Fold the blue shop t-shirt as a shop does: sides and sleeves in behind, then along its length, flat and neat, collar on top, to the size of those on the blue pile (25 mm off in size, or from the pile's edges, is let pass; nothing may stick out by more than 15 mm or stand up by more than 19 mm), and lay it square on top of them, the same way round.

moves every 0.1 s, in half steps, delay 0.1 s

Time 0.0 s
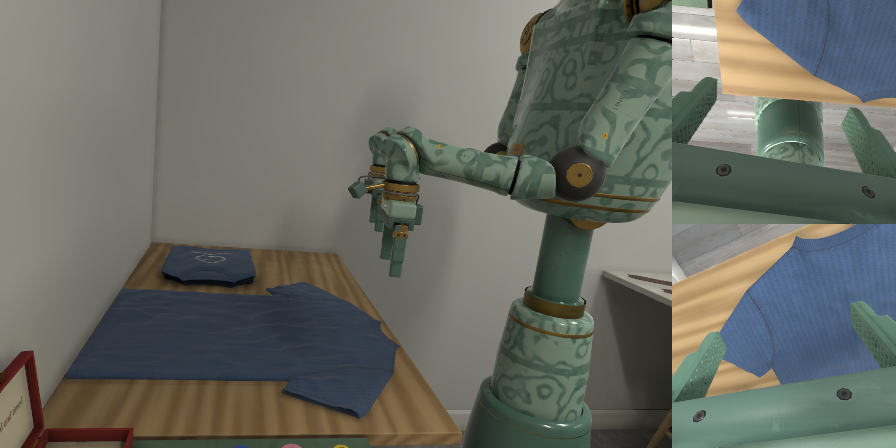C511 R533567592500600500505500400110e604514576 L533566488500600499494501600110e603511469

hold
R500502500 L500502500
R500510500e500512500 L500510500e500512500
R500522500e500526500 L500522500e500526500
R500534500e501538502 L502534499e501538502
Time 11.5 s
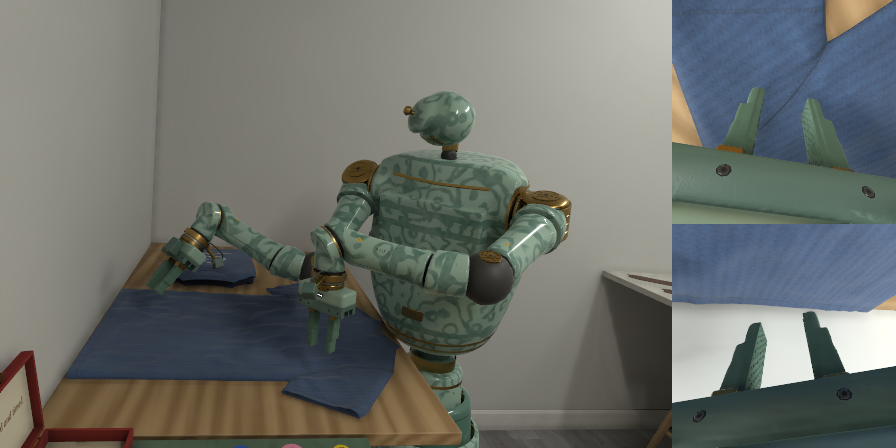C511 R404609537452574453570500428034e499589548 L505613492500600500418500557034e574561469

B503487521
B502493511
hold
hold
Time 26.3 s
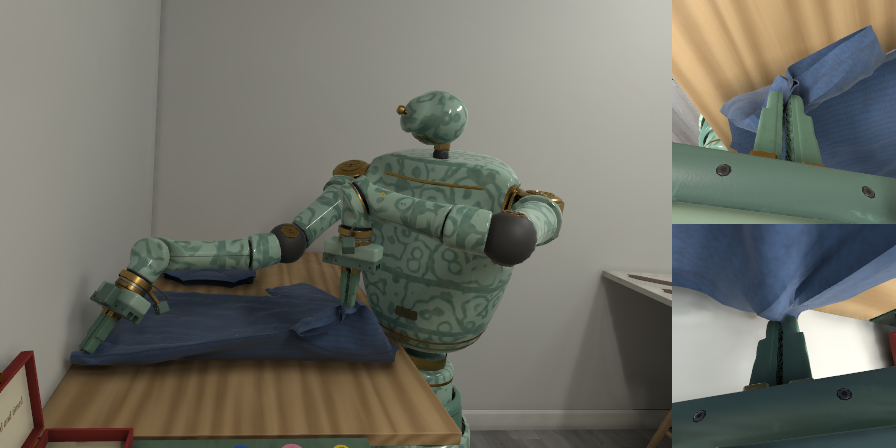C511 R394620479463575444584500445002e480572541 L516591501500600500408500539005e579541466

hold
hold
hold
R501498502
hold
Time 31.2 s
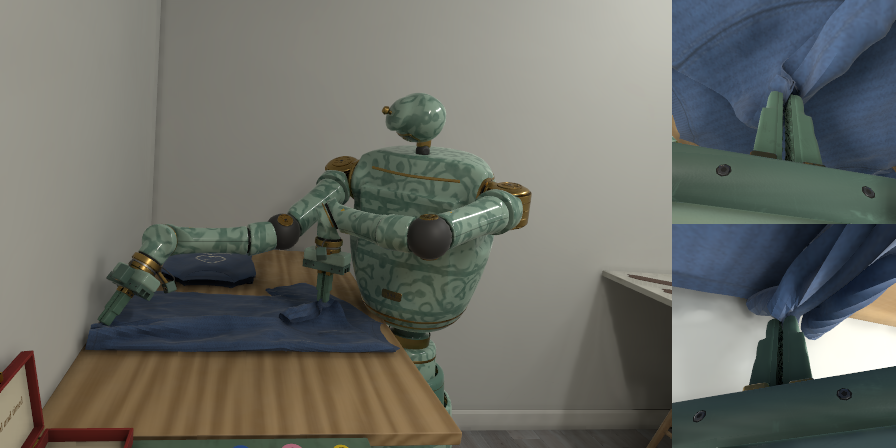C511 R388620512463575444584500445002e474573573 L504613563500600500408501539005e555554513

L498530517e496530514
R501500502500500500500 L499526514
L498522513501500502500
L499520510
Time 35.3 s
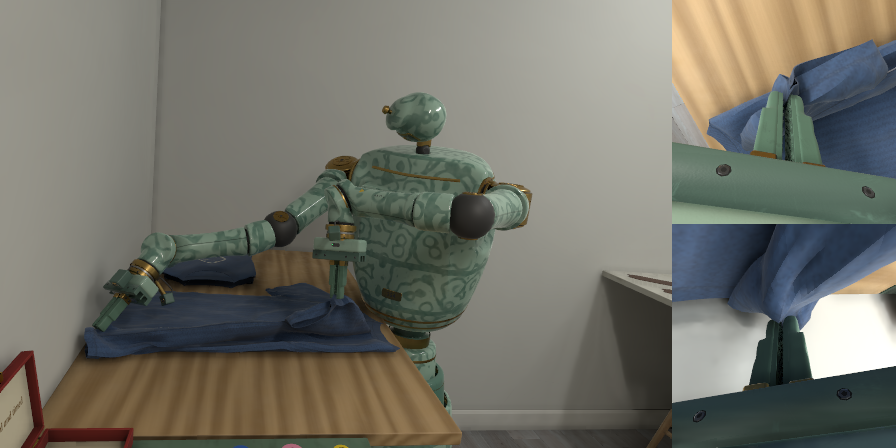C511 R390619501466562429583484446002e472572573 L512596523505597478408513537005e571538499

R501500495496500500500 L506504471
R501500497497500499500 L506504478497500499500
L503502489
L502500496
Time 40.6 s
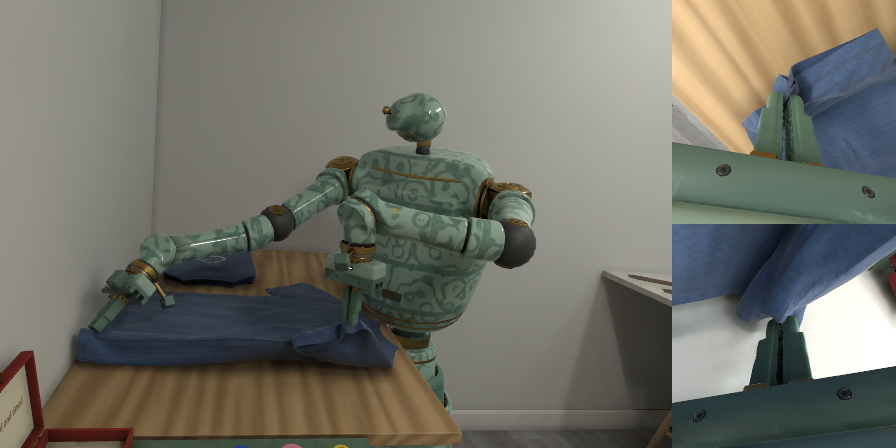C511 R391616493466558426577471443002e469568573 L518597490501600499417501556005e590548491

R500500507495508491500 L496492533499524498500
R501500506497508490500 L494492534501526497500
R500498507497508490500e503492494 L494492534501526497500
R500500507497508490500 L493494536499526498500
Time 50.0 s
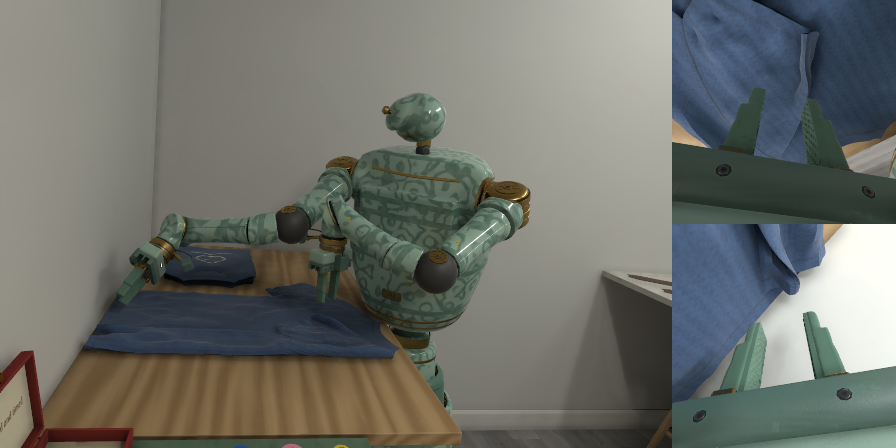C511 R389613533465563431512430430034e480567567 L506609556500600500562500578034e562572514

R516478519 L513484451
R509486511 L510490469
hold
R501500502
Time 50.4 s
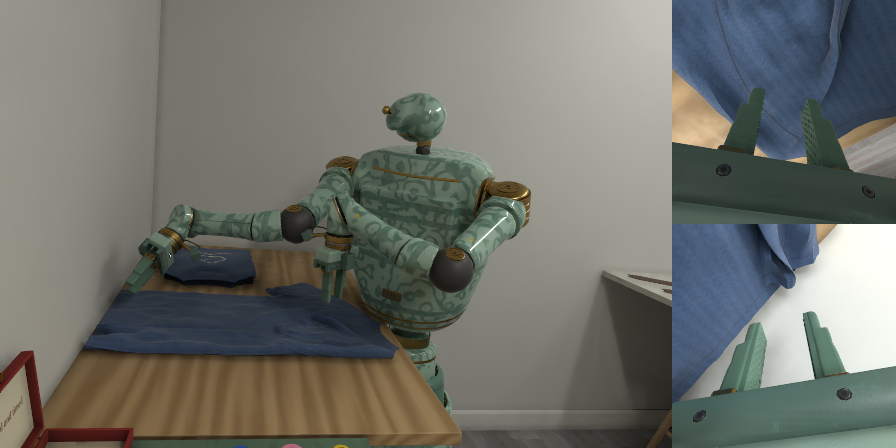C511 R392608537465563431512430430034e482566565 L509606546500600501562500578034e568569507

hold
hold
hold
R499500491503494505496
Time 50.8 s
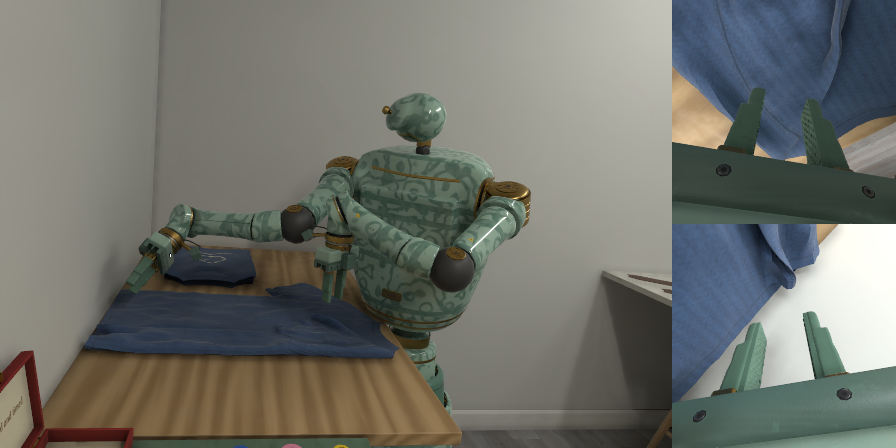C511 R392609537465564431512430430034e482566565 L509606546500600501562500578034e568569507

R498500480508490509494
R496500472510488513500
R496498470511486515497
R495500468514482515500
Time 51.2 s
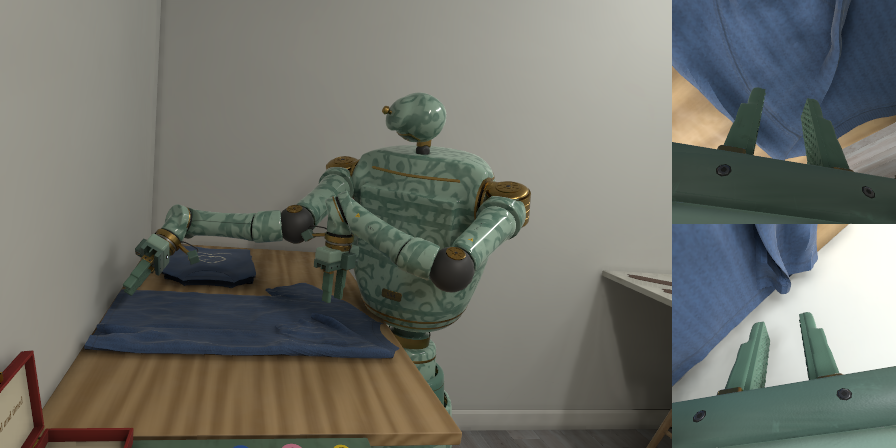C511 R392609533466565432522435427025e482566565 L509606546500600500562500578034e568569507

R495502464515482517500
R493502460516480519500
R494502457517480520495
R493502456517480520500
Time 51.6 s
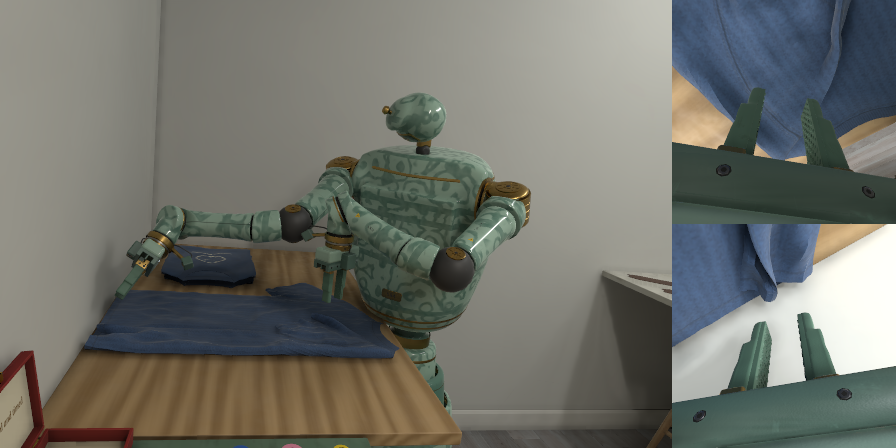C511 R390609524467568435541448425020e481566566 L509606546500600500562500578034e568569507

R495504452517478520500
R495506452517478520500
R493510453517478520495
R493512456515478521500
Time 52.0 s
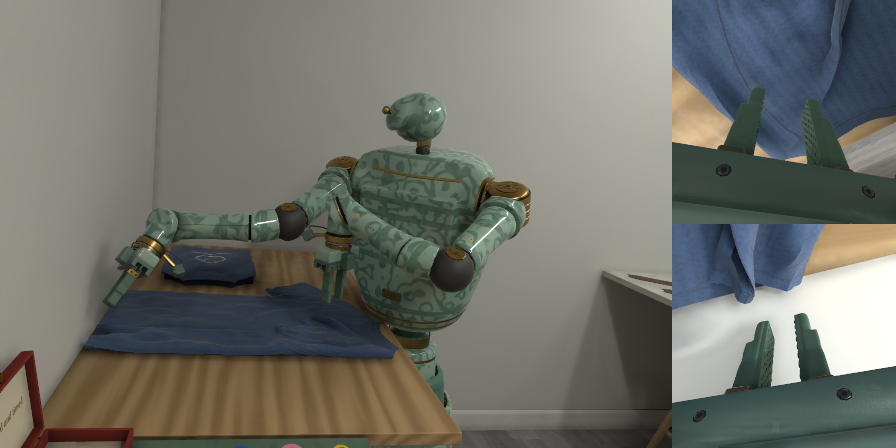C511 R389611515467571438557463427020e477565567 L509606546500600500562500578034e568569507

R493514460515480521500
R496518465516480519500
R499522470515482517496
R499526478513482518500
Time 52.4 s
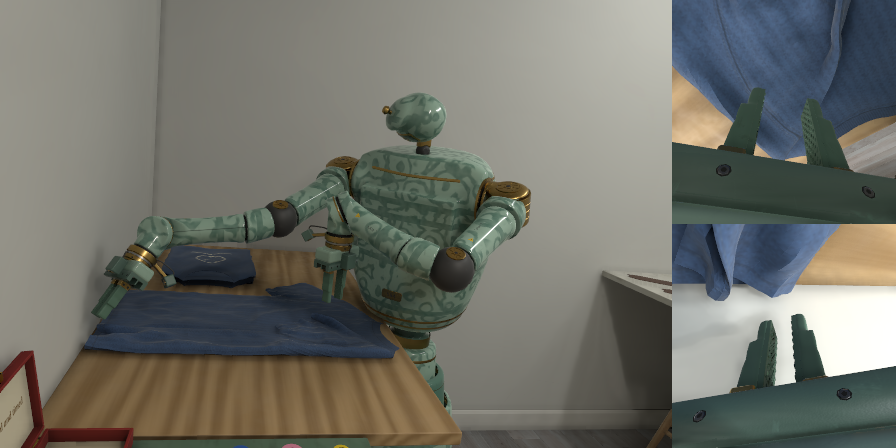C511 R388614506465573441573481434015e471565570 L509606546500600500562500578034e568569507

R498526485512484516500
R498524489510486513500
R500522493509488511500
R501522502
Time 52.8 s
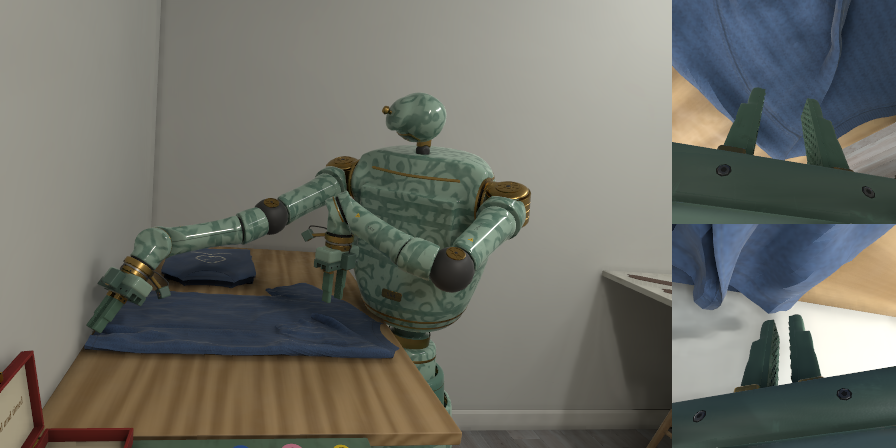C511 R387621502464574444582497443011e465564575 L509606546500600500562500578034e568569507

R501520509501498502503
R497514515500500500500
R495508524500500500495
R495504531
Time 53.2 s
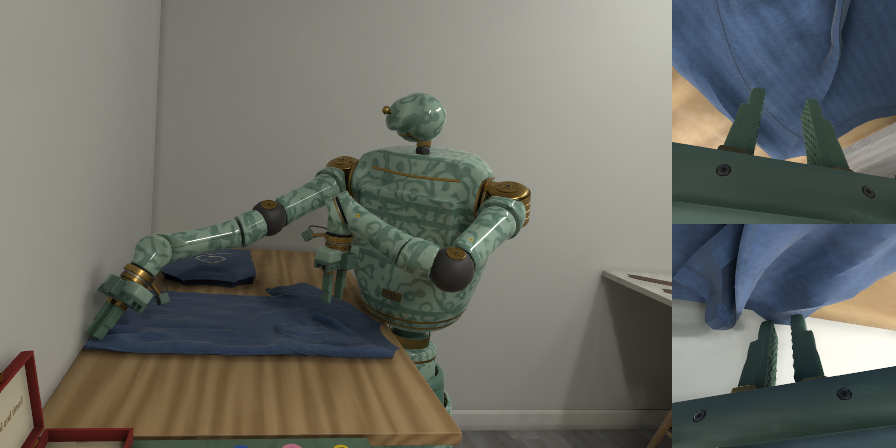C511 R387624504463574444583500445013e463566576 L509606546500600500562500578034e568569507

R497504534
R495502535
R492502535
R494502534
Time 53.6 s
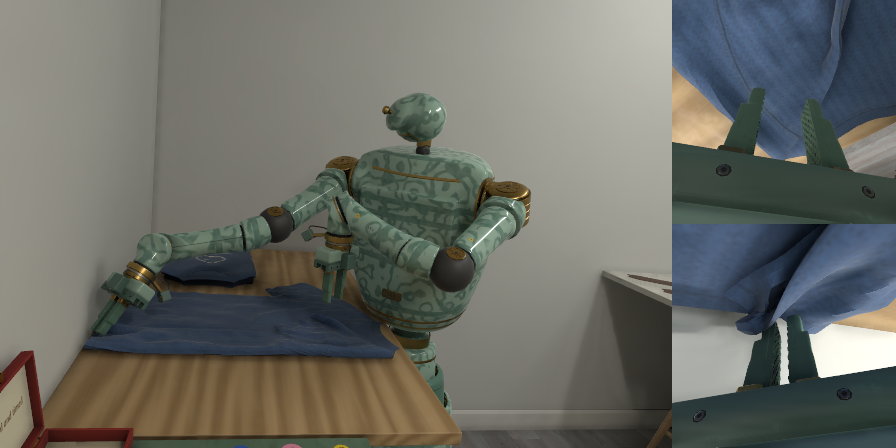C511 R386625510463574444584500445008e468569574 L509606546500600500562500578034e568569507

R495500535
R494498534
R495498531
R495500528
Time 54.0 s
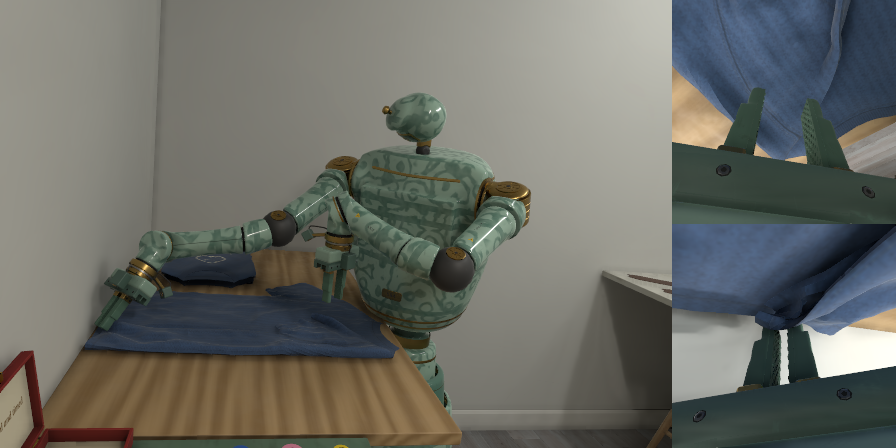C511 R384626518463574444584500445008e471572574 L509606546500600500562500578034e568569507

R496502525
R497500515
hold
hold
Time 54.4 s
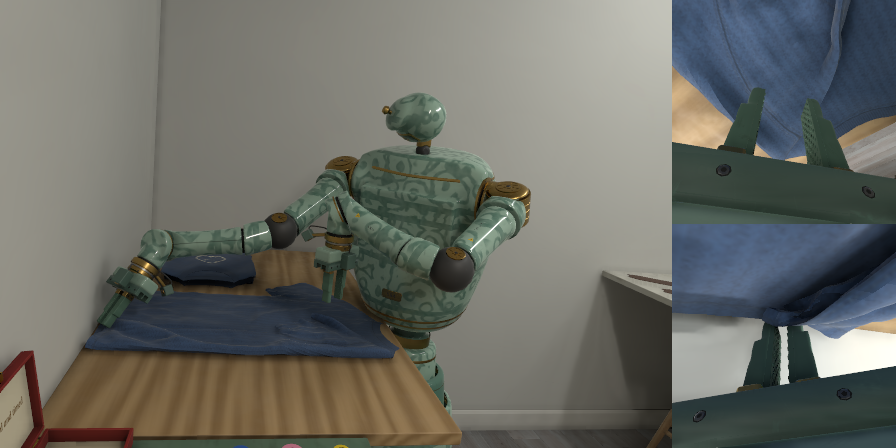C511 R383626522463574444584500445008e472573574 L509606546500600500562500578034e568569507

hold
R499502505
R498506508500502500500
R499508505
R501506502
hold
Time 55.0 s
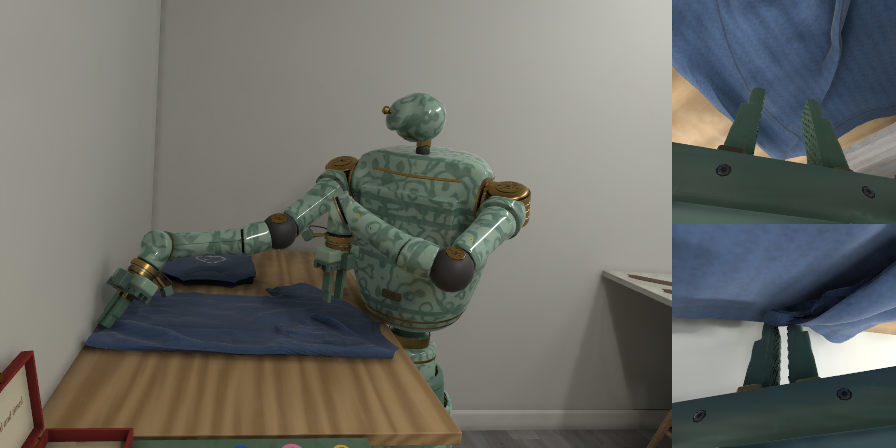C511 R383627523463574444583500444008e471573574 L509606546500600500562500578034e568569507

R501500502
R499496503
R500490504
R502478508
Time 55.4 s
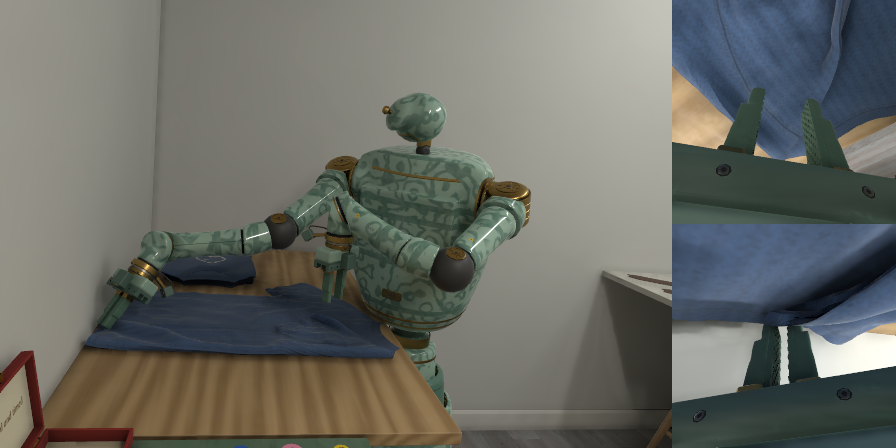C511 R383627524463574444583500444008e471574574 L509606546500600500562500578034e568569507

R504468514501500502506
R508456521
R516448528500500500509
R526444536
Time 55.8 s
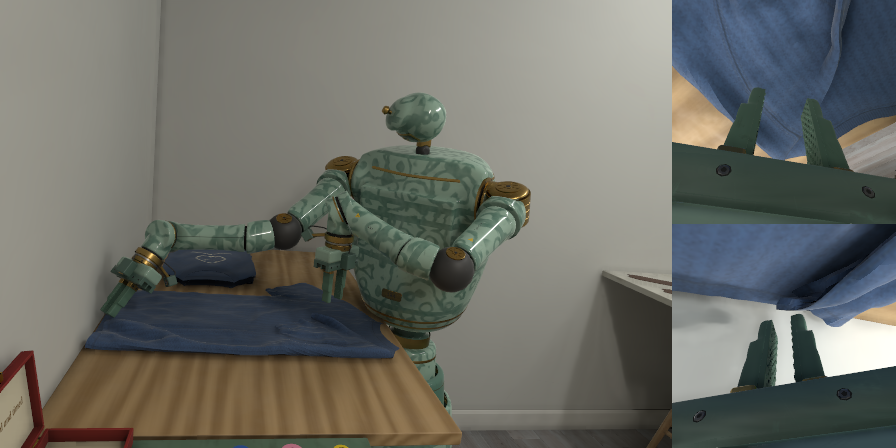C511 R384620527462574445583500444024e475573572 L509606546500600500562500578034e568569507

R536448542500500500510e541506483
R540456541
R537468536
R524484521
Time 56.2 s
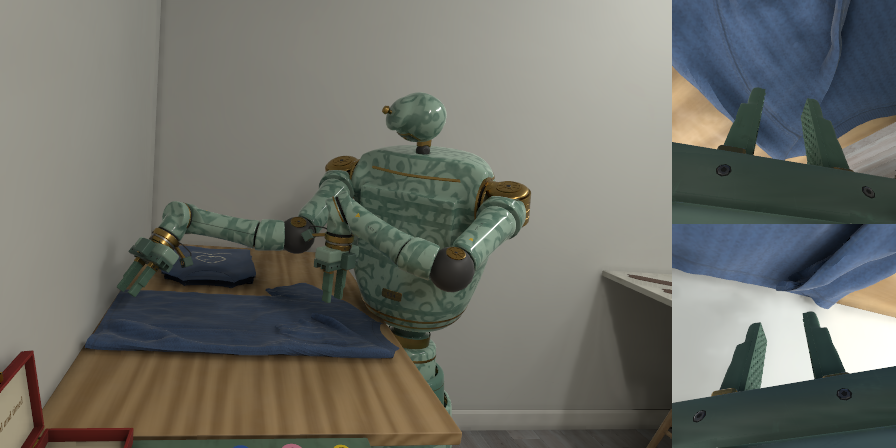C511 R391610536462574444583500444034e483573568 L509606546500600500562500578034e568568507

hold
hold
hold
R501498502
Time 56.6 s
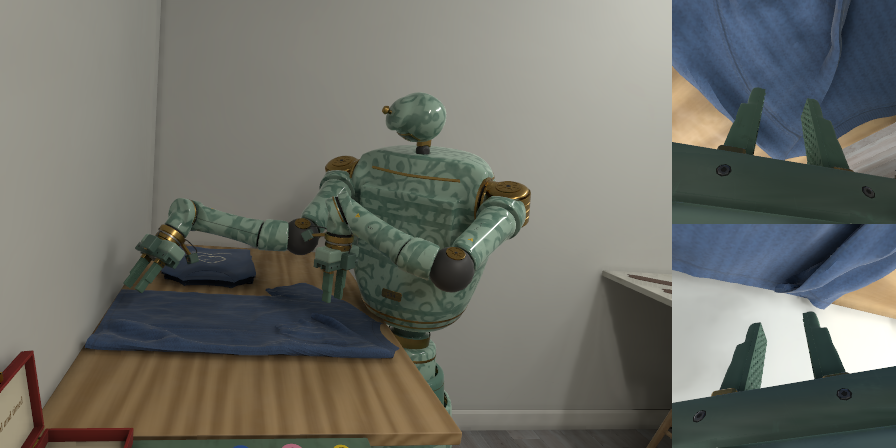C511 R393609537462574445583500444034e486574567 L509606546500600500562500578034e568569507

B500501497
B500503491
B500505483
B500507476
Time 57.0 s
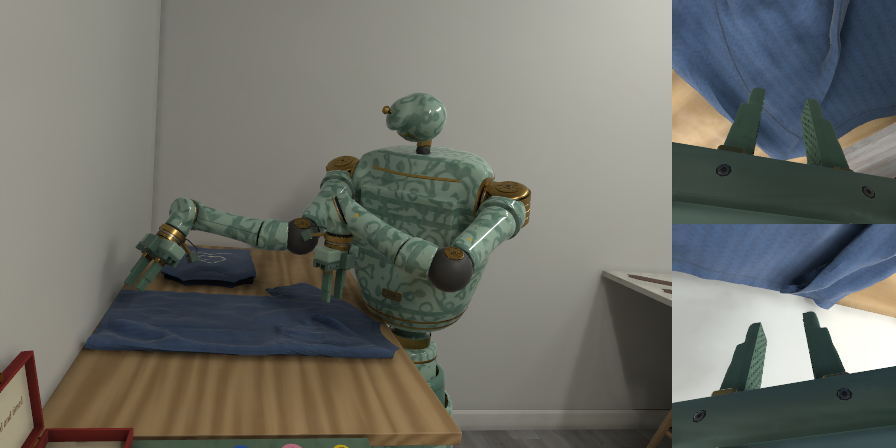C511 R392609540461574445582500443034e486574568 L509606547500600500564500577034e567569507

B500509469
B501511463
B501513457
L500500500 B501515451
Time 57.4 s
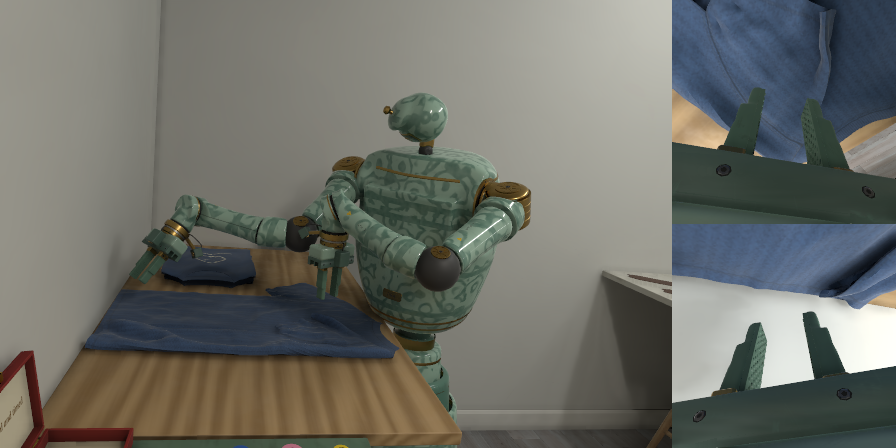C511 R389609556456574449576500435034e485574574 L505606551500600500571500570034e560569506

B500517445
B501518440
B501520436
B501521431
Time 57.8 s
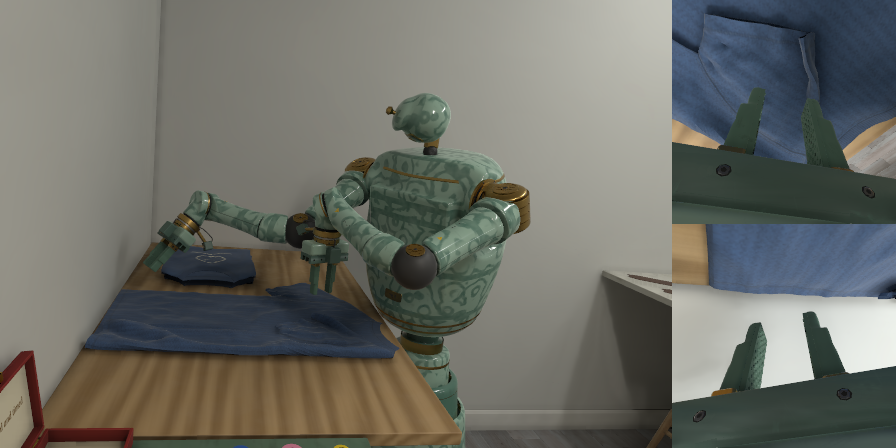C511 R387608583448574457564500423034e485574584 L501606559500600500582500557034e548569505

B501522427
B502523424
B502524421
B502525418
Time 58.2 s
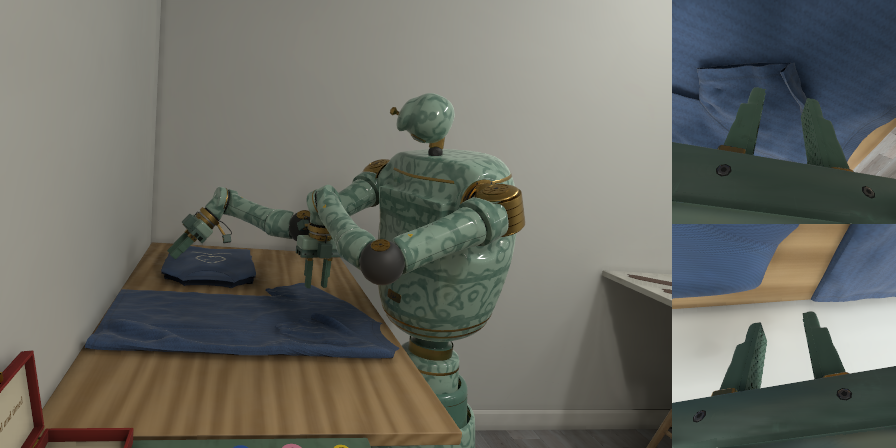C511 R392609618440574470545500411034e487574597 L498606569500600500593500538034e532569506

B502525416
B502525416
B502525415
B502526415
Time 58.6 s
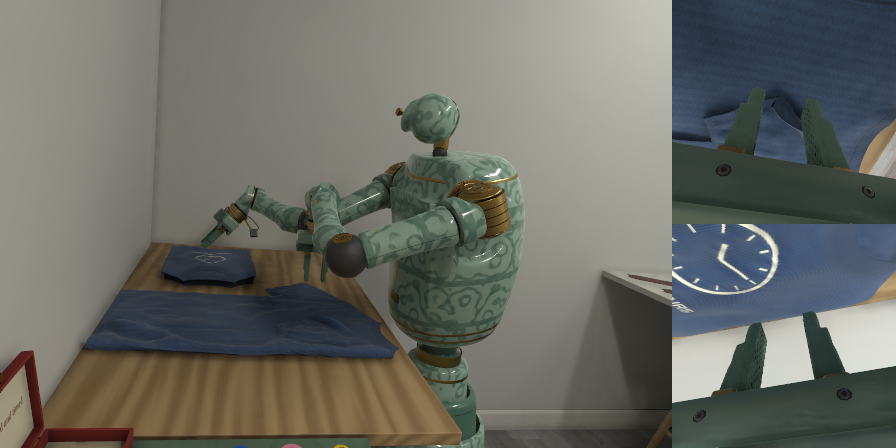C511 R406609656435574486521500402034e493574611 L496606582500600500599500513034e514569512

B502526416
B502525417
B502524419
B502524421
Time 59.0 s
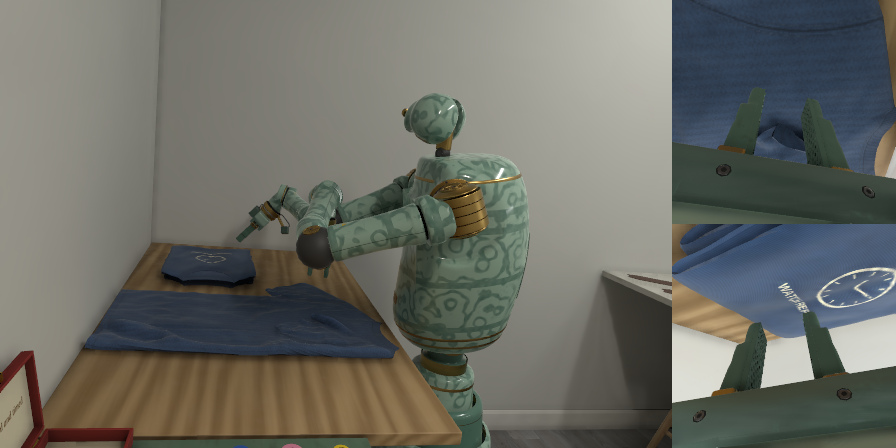C511 R426608685433574501499500400034e502574624 L498606593500600500600500491034e498569523

B502523424
B501522427
B501521431
B501519436
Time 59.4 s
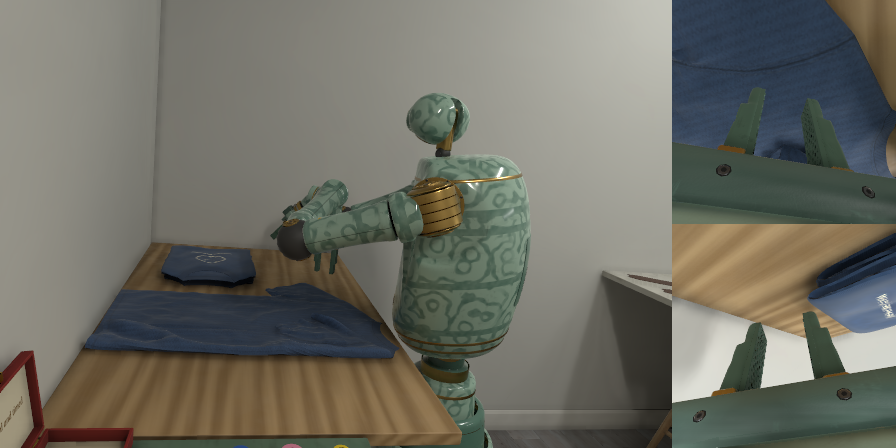C511 R457609712435574518474500403034e514574633 L503606605500600500594500466034e486569536

B501518441
B501516446
B501515451
B501513457
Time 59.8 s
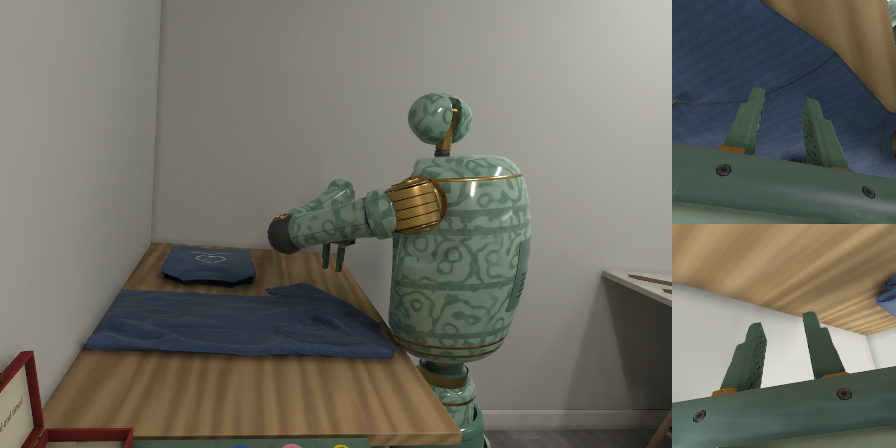C511 R481608726439574529457500410034e524574638 L508606612500600500587500450034e479569548

B500511463
B500509470
B500507477
B500505484
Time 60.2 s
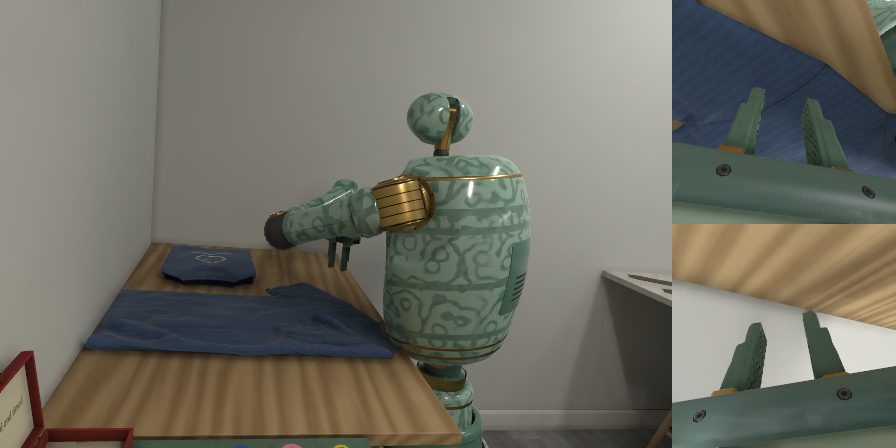C511 R497609732443574535448500414034e531574641 L511606616500600500581500441034e476569556

B500503491
hold
hold
hold
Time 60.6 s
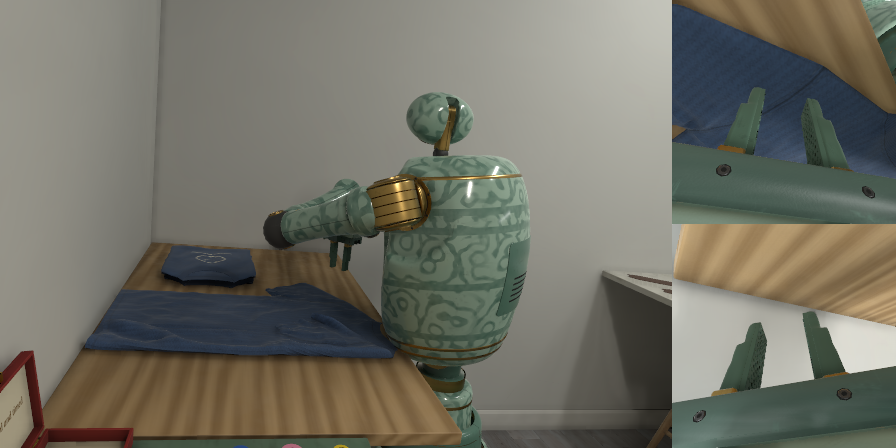C511 R500609733444574536446500416034e532574641 L512606617500600500580500440034e475569558

hold
Re505510501
Re521536504
Re536556509
Re546560515
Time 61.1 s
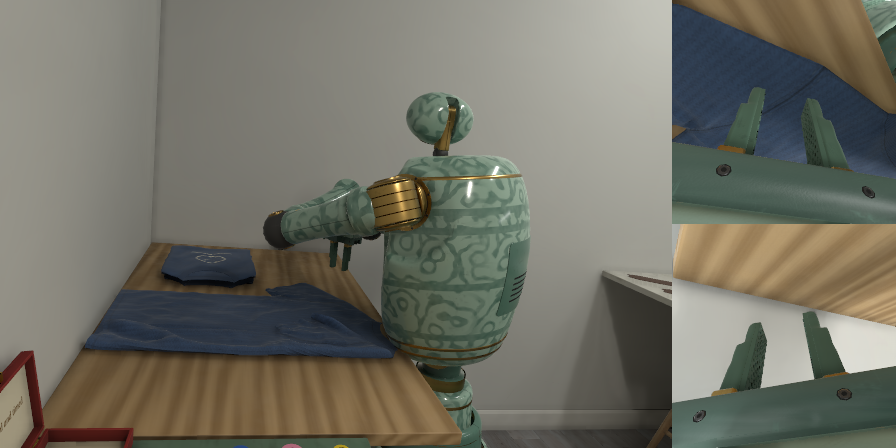C511 R500608733444574536446500416034e534577641 L512606617500600500580500440034e475569558

Re551558519
Re554552522
Re557548527
Re561542529
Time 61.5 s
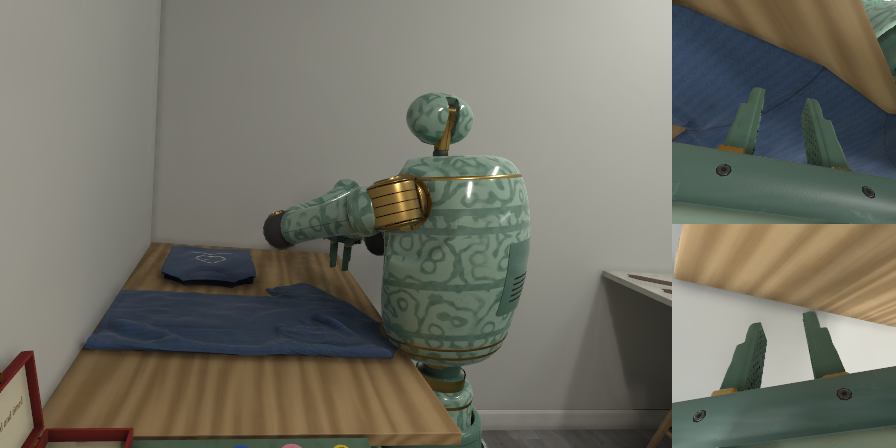C511 R500608733444575536446500416034e545589645 L512606617500600500580500440034e475569558

Re560536532
Re562528536
R500500496500500500496e555522531 L496500498500498500497
R500500488497500499500e531512514 L485498495503494501500
